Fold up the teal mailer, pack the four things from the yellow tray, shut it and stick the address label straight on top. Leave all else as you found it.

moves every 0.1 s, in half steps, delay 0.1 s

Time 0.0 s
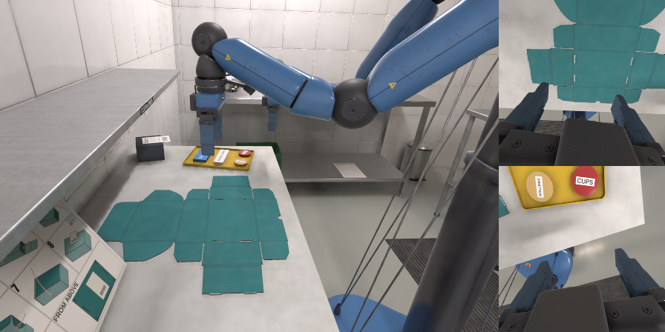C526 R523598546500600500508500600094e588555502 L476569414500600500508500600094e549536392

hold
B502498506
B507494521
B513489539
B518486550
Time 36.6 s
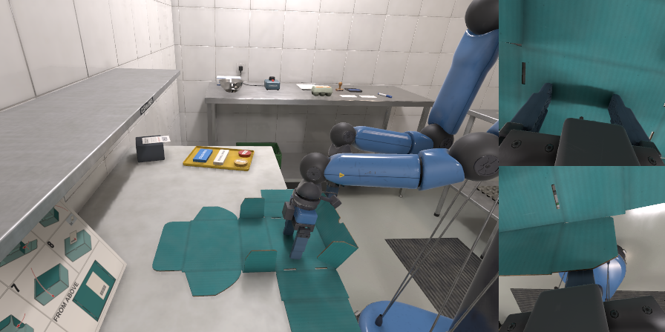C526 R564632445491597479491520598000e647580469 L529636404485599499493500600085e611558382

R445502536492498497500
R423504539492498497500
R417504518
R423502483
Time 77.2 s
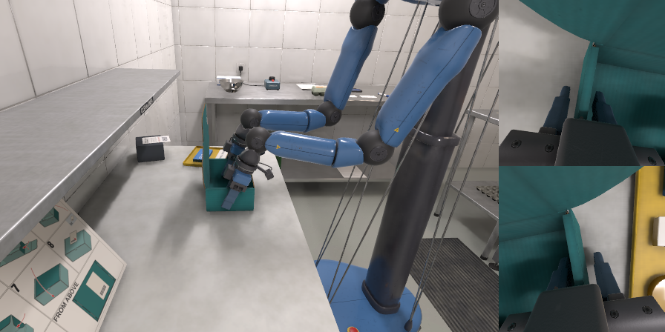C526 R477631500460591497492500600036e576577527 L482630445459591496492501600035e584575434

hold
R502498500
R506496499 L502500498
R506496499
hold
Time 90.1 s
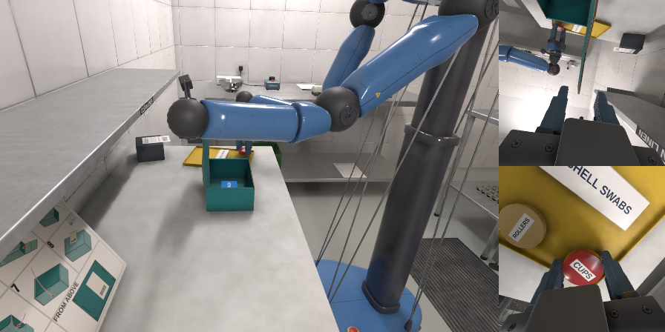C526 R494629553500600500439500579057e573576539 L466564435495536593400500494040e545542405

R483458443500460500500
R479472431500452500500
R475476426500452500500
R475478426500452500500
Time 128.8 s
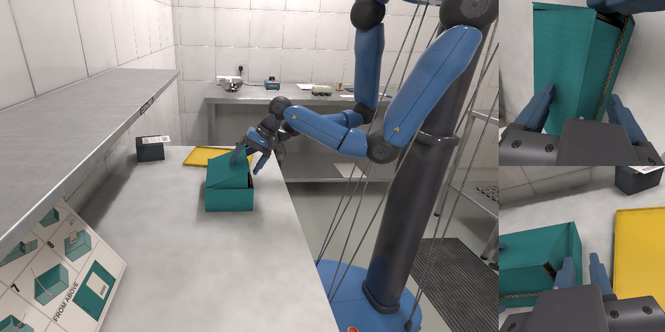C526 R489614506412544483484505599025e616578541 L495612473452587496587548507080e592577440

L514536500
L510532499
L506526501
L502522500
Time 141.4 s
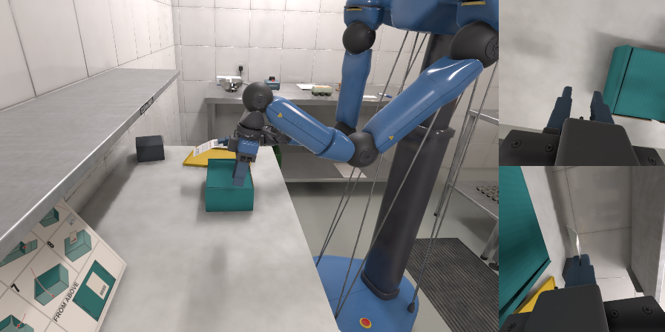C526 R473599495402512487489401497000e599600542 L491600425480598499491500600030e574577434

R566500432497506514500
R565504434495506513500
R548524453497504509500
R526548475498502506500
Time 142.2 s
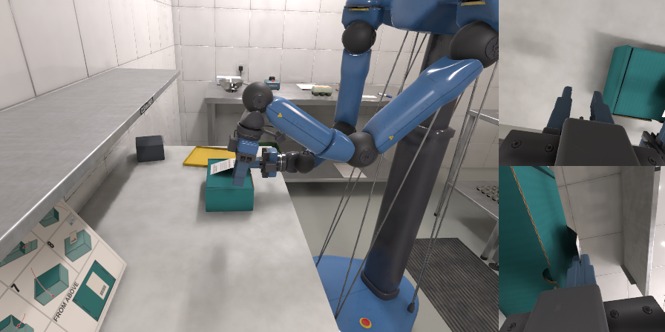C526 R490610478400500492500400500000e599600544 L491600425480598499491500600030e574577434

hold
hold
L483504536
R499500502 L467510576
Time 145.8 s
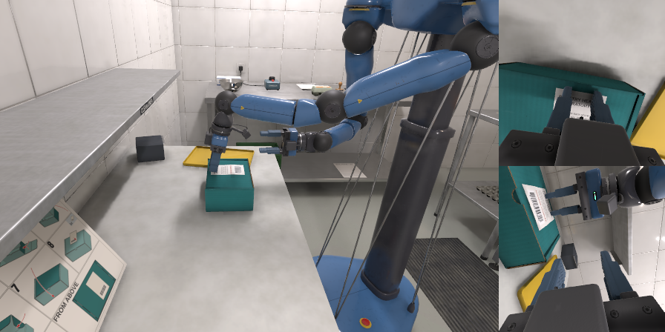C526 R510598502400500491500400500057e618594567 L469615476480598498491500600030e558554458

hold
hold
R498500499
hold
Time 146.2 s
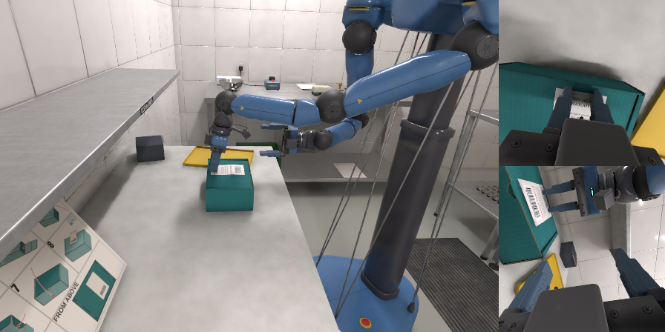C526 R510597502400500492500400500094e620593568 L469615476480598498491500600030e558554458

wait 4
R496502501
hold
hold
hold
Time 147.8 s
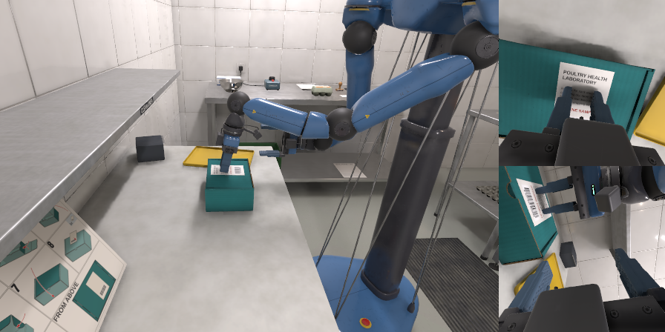C526 R510597502400500492500400500094e620593567 L478616477479598498491500600030e567567458

L500510500
hold
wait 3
L502508501
L516494501
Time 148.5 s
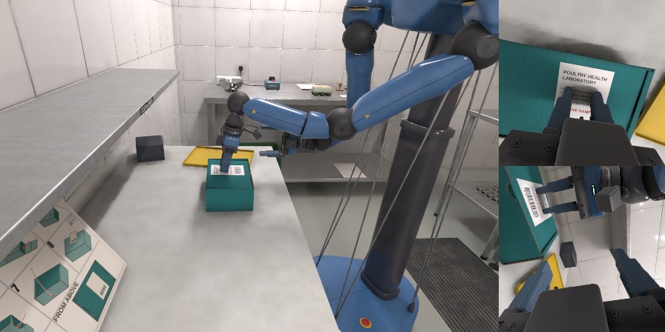C526 R509597502400500492500400500094e620593567 L478616477480598498491500600030e567567458

L535480504
L541486504
L543508504
L527520501
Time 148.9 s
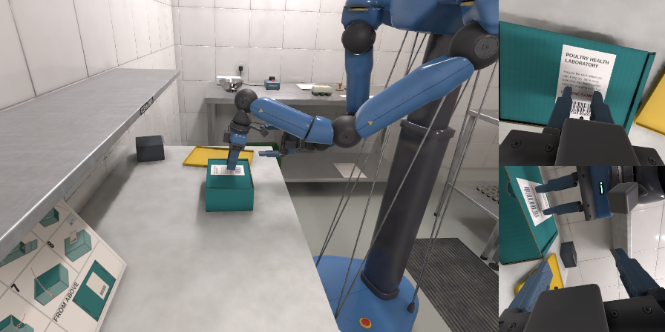C526 R509598502400500492500400500094e620593567 L485614477480598498491500600030e571572457

L506520500
L498512499
hold
hold
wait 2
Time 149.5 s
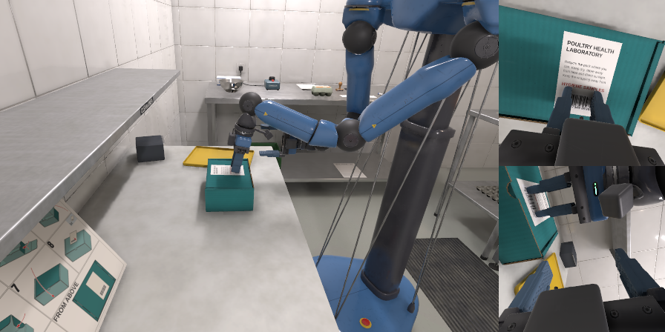C526 R509597502400500492500400500094e620593567 L488616477480598498491500600030e574575457

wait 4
L499468496
L503432486500500500540
L508430458499500504540
L519454428498500506540
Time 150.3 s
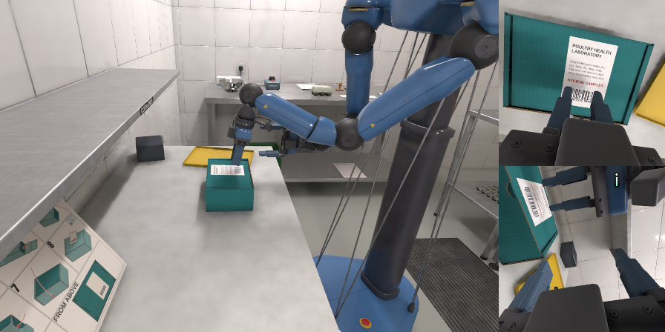C526 R509598502400500492500400500094e620593567 L488607475479598498491500600030e574574457

L526470412499500508540
L526478407499500508540
L526484407500500506540
L523484409500500506533
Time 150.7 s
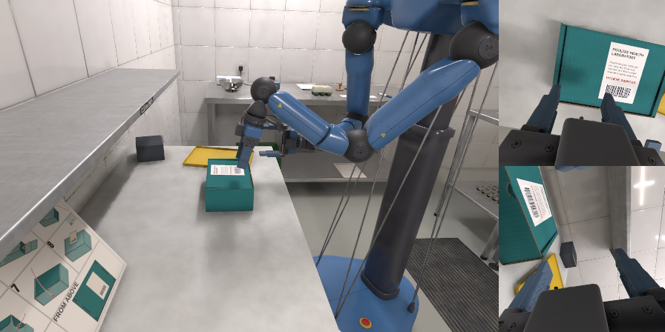C526 R509597502400500492500400500094e620593567 L493600456473596498491500600068e578580449

L525482409497500508500
L525482409497500508500
L525482409500500506500
L523484415500500506500
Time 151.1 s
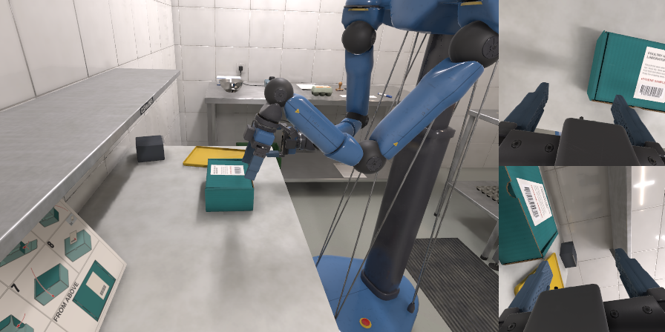C526 R509598502400500492500400500094e620593567 L499596435468595497491500600094e584584440

L514490448
L503498484
L500500500
hold
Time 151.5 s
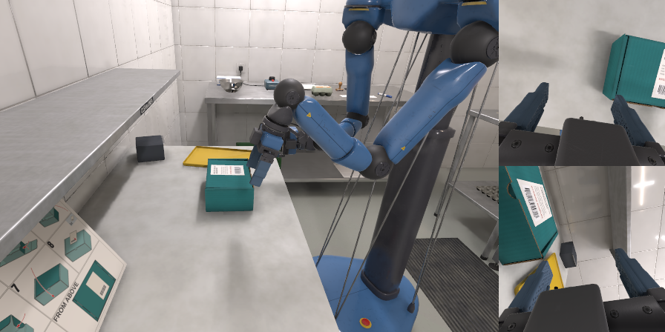C526 R509598502400500492500400500094e620593567 L502595426466594497491500600094e586586435

hold
hold
hold
hold
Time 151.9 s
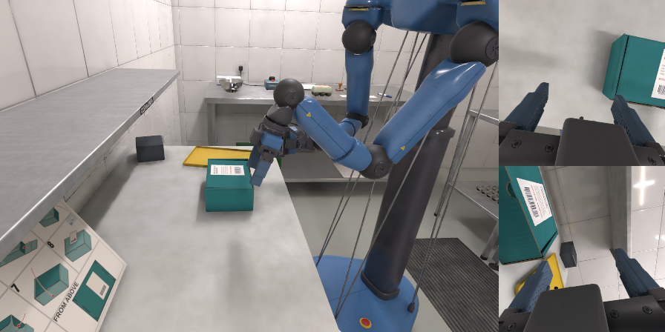C526 R509598502400500492500400500094e620593567 L502595426466594497491500600094e586586435

hold
hold
hold
hold
hold
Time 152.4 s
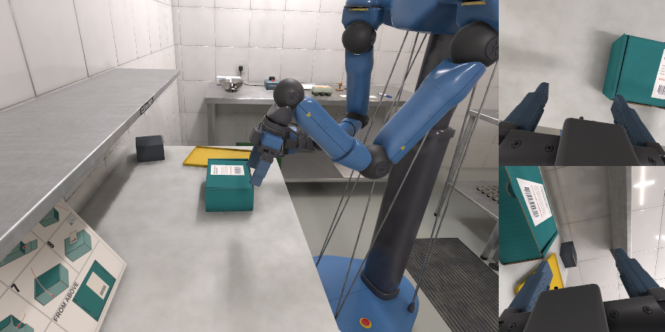C526 R509598502400500492500400500094e620593567 L502595426466594497491500600094e586586435

hold
hold
hold
hold
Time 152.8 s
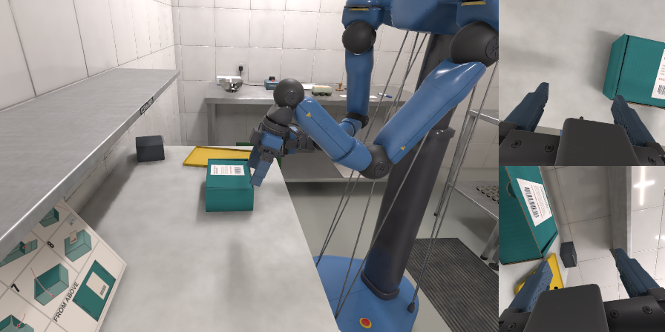C526 R509598502400500492500400500094e620593567 L502595426466594497491500600094e586586435

done
